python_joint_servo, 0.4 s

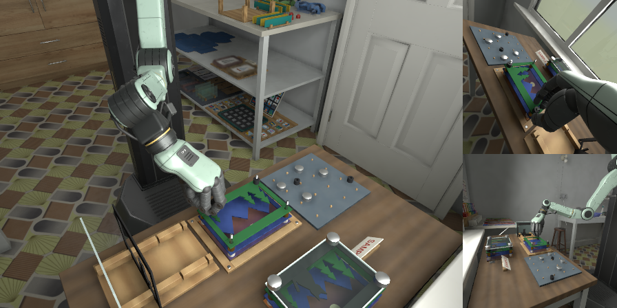R joints 29 21 86 32 -87 -57, 626 -168 795, 0 0 -100, 85 52 0, 20, tips 19 37 148, 31 76 150, 8 76 150, -13 49 79. Torso joints 614. Base. Camera 1057 -388 1304, -65 45 -61, 57 82 1
arm.servo_j([0.504, 0.360, 1.504, 0.553, -1.518, -0.987])
arm.gripper.move(0.020)
arm.move_thumb(0.019, 0.037, 0.148)
arm.move_index(0.031, 0.076, 0.150)
arm.move_middle(0.008, 0.076, 0.150)
arm.move_ring(-0.013, 0.049, 0.079)
torso.move(0.614)
base.move(0.000, 0.000, 0.000)

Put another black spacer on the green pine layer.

arm.servo_j([0.388, 0.326, 1.643, 0.478, -1.519, -0.780])
arm.move_thumb(0.019, 0.036, 0.148)
arm.move_ring(-0.013, 0.049, 0.078)
